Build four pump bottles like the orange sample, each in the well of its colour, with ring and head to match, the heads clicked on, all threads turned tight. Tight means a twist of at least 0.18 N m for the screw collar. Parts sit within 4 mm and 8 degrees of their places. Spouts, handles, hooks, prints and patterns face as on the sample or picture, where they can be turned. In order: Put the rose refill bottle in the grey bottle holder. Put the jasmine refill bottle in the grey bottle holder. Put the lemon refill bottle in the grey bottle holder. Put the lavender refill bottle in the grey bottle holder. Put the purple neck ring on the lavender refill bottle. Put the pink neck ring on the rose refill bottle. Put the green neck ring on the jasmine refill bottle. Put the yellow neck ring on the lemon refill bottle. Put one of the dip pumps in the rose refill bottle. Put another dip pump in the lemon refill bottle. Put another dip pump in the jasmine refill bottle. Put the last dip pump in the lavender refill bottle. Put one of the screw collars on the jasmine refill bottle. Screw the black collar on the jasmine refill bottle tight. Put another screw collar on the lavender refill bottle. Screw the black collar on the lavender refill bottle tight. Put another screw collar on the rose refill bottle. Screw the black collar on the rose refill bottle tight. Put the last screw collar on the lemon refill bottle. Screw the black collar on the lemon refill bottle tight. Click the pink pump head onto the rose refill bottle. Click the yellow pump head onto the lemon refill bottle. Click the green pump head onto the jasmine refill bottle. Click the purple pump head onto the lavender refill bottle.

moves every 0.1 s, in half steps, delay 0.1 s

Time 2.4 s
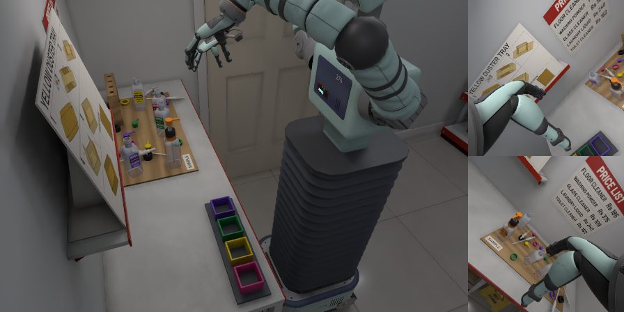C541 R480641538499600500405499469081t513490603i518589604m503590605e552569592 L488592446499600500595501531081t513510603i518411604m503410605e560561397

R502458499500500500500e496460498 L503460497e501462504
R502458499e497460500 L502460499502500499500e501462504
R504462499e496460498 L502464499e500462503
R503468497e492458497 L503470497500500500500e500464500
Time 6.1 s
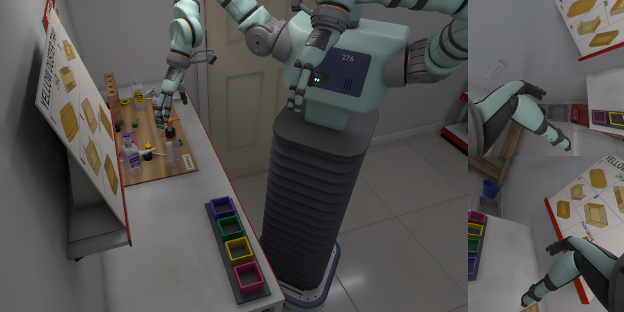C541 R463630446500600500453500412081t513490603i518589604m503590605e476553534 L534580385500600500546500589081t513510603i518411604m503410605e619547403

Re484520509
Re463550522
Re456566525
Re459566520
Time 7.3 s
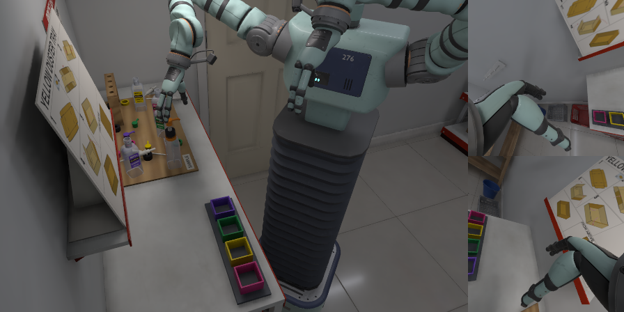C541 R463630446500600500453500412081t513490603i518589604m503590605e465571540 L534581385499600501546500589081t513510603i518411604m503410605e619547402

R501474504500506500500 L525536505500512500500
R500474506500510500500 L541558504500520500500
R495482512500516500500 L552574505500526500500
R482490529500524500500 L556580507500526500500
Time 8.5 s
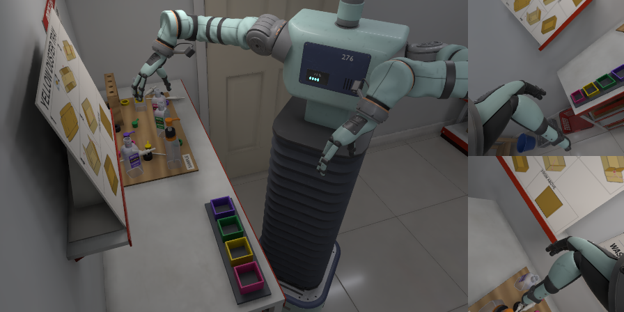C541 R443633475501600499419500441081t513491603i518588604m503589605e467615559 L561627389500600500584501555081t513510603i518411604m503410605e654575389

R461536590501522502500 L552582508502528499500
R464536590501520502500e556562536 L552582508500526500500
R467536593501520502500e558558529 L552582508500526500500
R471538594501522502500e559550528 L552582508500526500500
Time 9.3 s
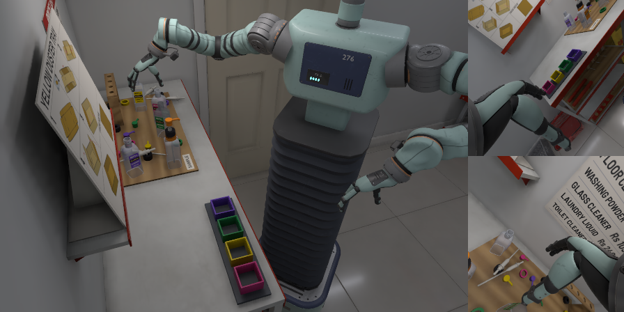C541 R428650515500600499405500470081t513491603i518588604m503589605e492640573 L584665392500600500599500515081t513510603i518411604m503410605e675594395

R487542594503522500500 L528542502500514500500
R491542596503524500500 L514520501499508498500
R494542596501526502500e554532501
R495544592501526502500e546532495 L501498502500500500500
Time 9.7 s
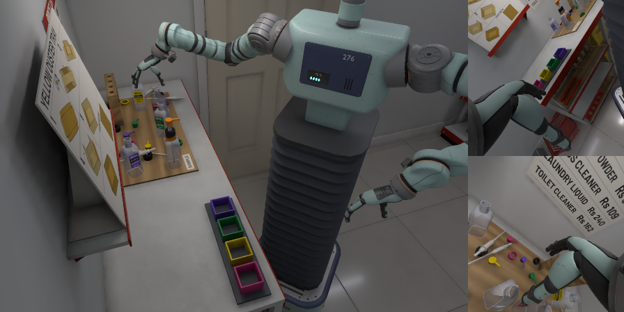C541 R426659536500600499401500487081t513491603i518588604m503589605e504647575 L590675392500600500600500504081t513510603i518411604m503410605e677597396

R498544589503530500500e540526494 L500498500
R502540578503532500500
R503536561501532502500
R500526537501526502500
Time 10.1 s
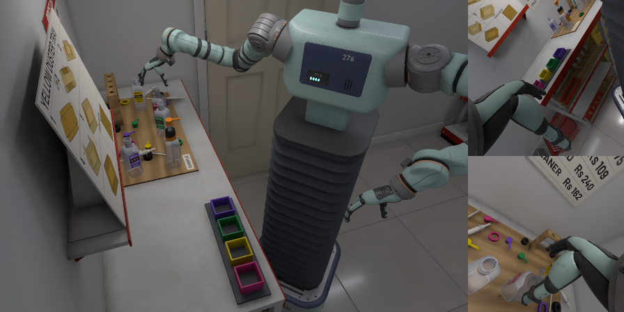C541 R425669555500600499400500509081t513491603i518588604m503589605e514653574 L590675392500600500600500504081t513510603i518411604m503410605e677597396

R500514516501518502500
R501504504500510500500
R500498500
hold
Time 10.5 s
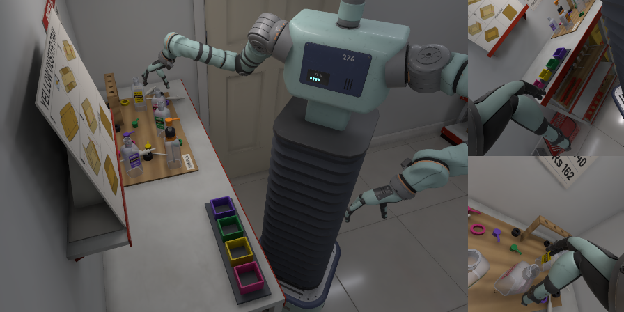C541 R426674560500600499403500524081t513491603i518588604m503589605e516655572 L590675392500600500600500504081t513510603i518411604m503410605e677597396

hold
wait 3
R502496499 L502496499
hold
R500496500
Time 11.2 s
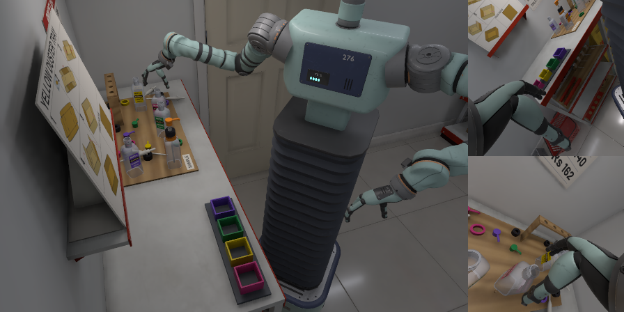C541 R426674560500600499403500524081t513491603i518588604m503589605e515655572 L590675392500600500600500504081t513510603i518411604m503410605e678597396

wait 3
R502500499t500501501i500499501
R502514499t500509501i500492501m500495500
R500528500
R499540498503500500500m500495500
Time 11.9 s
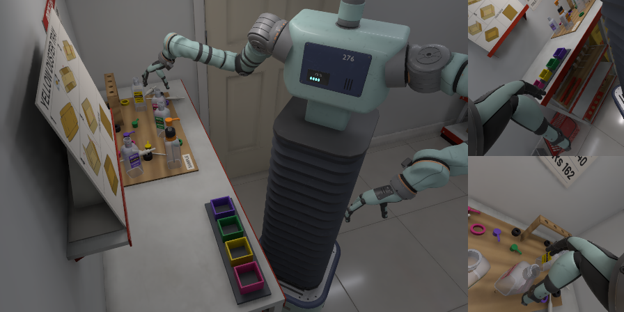C541 R426675560500600499403500524081t513492604i518586605m503588605e516656572 L590675392500600500600500504081t513510603i518411604m503410605e678597396

R499548498t500505500i500496500m500495500
R499552498t500505500i500495500m500495500
R500548500t500506500m500495500
R502538499t500506500i500496500m500495500
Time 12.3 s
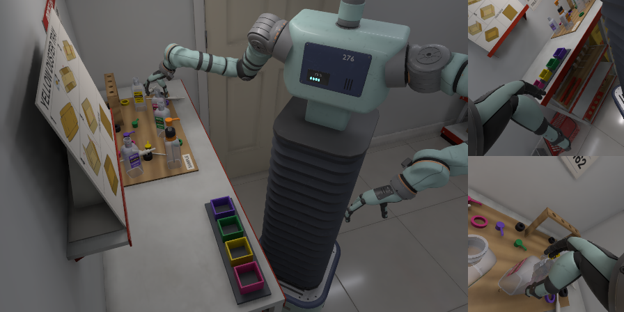C541 R425686560500600501403500524066t513501604i518578605m503581605e518660569 L590675392500600500600500504081t513510603i518411604m503410605e678597396

R502526499t500505500i500495500m500495500
R502512499t500505500m500495500
R500502500t500505500i500495500m500495500
Ri500495500m500495500
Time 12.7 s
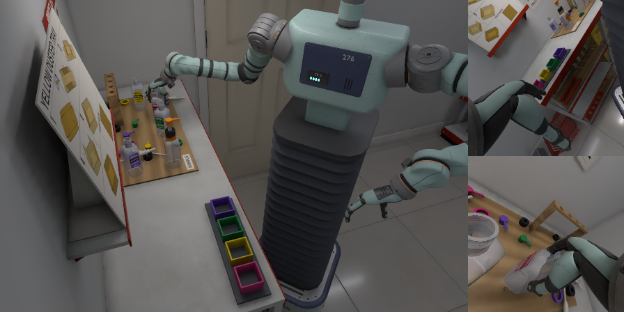C541 R425693560500600501403500524054t513507604i518572605m504575605e520662567 L590675392500600500600500504081t513510603i518411604m503410605e678597396

R500496500t500499500i500501500m500495500
Rt500499500i500501500m500495500
Rm500495500
Rt500504500i500497500m500500499
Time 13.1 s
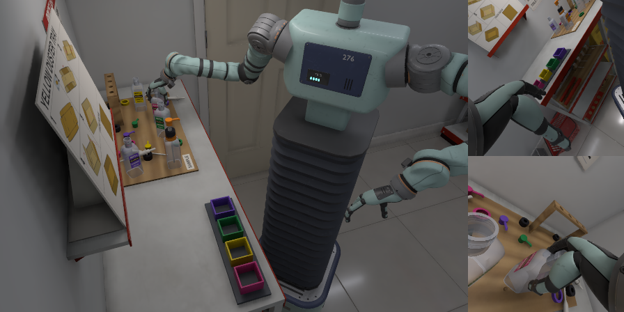C541 R425693560500600501403500524051t513508604i518571605m504570605e520662567 L590675392500600500600500504081t513510603i518411604m503410605e678597396

Rt500510500i500494500m500500499
Rt501514499i500492500m500499500
Rt500512499m500497500
Ri500492499m500495500
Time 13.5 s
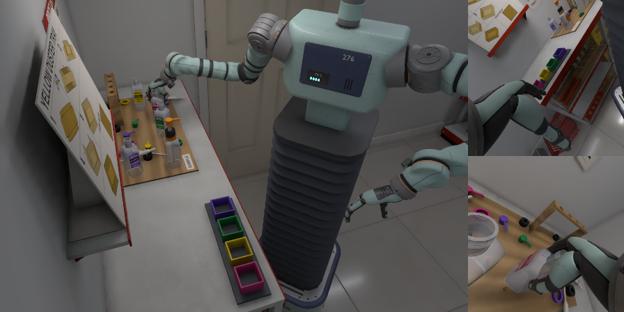C541 R425693560500600501403500524048t513510605i518570606m504571605e520662567 L590675392500600500600500504081t513510603i518411604m503410605e678597396

hold
R500494500t501510499
R500478500
R502458499
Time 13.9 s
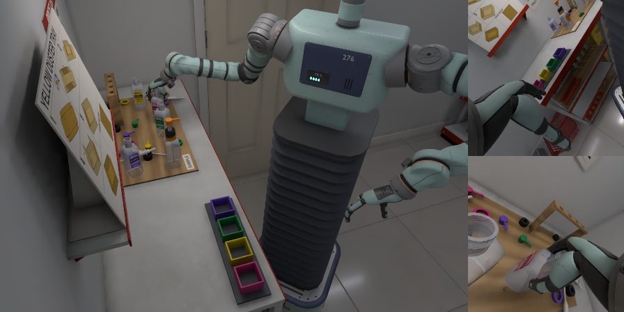C541 R425692560500600501403500524047t513510605i518569605m504570605e520661567 L590675392500600500600500504081t513510603i518411604m503410605e678597396

R502434499
R500412500500498500500
R502400499500494500500
R500398494499488498500
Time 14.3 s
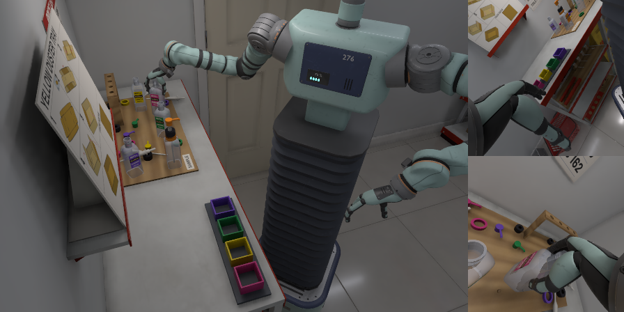C541 R425679560500600501403499523047t513510605i518569605m504570605e517657571 L590675392500600500600500504081t513510603i518411604m503410605e678597396

R499408480499478498500e468456528
R498420462500470500500e469462519
R500428439500466500500
R501436422500464500500
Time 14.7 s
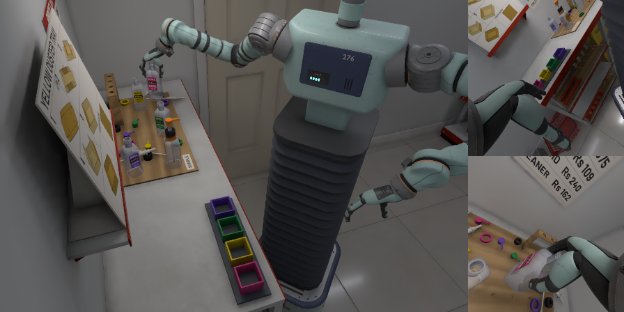C541 R425659556500600500400500508047t513510605i518569605m504570605e510647577 L590675392500600500600500504081t513510603i518411604m503410605e678597396

R502448408500466500500
R504458401500470500500
R507466396499472498500e447474488
R509474394497472500500e446482478
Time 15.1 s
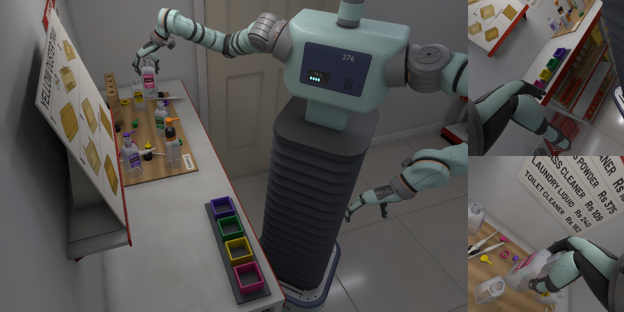C541 R425647536500600501402500482047t513510605i518569605m504570605e500639579 L590675392500600500600500504081t513510603i518411604m503410605e678597396

R511480394497474500500e448482477
R516484393497476500500e446476475
R518488394498476501500e445478468
R521490394498476501500e446480462
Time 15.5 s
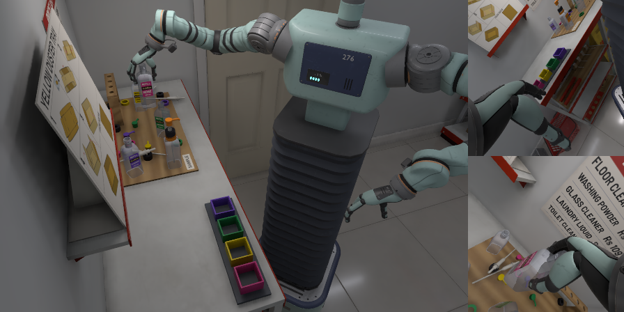C541 R428643513500600501407500463047t513510605i518569605m504570605e488633574 L590675392500600500600500504081t513510603i518411604m503410605e678597396

R523492395499478498500e445478458
R525496395499478498500
R528498396497478500500
R531500396497478500500
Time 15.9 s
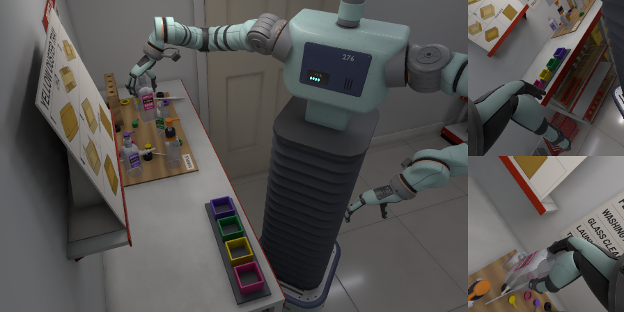C541 R432642489500600501415501447047t513510605i518569605m504570605e475627565 L590675392500600500600500504081t513510603i518411604m503410605e678597396

R535502397497478500500
R539504399497480500500e455476436
R542504399497480500500e458482431
R544506401497478500500e463488424
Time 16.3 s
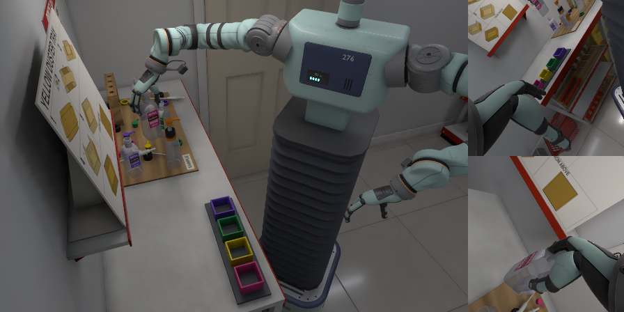C541 R440643466500600501425501434047t513510605i518569605m504570605e464620552 L590675392500600500600500504081t513510603i518411604m503410605e678597396

R548508403497478500500e469504419
R552510404497478500500e476524412
R553510406496478498500e485536407
R556512406496480498500e492542406
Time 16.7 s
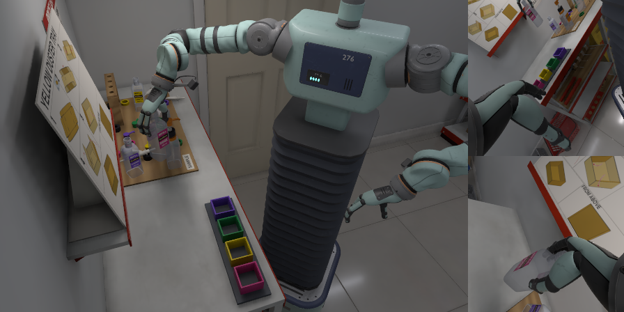C541 R449646445499600502436501423047t513510605i518569605m504570605e456620534 L590675392500600500600500504081t513510603i518411604m503410605e678597396

R560514408497480500500e499544405
R563516411497478500500e509544404
R564518412497478500500
R567518415497478500500
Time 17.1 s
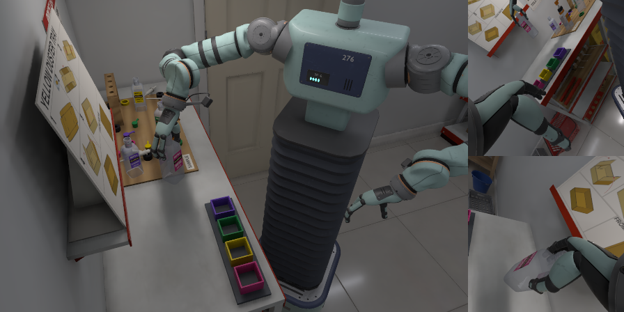C541 R461650425500600501449501414047t513510605i518569605m504570605e456629513 L590675392500600500600500504081t513510603i518411604m503410605e678597396

R571520417497476500500
R572522418497476500500
R572524421497476500500
R575526424498476501500
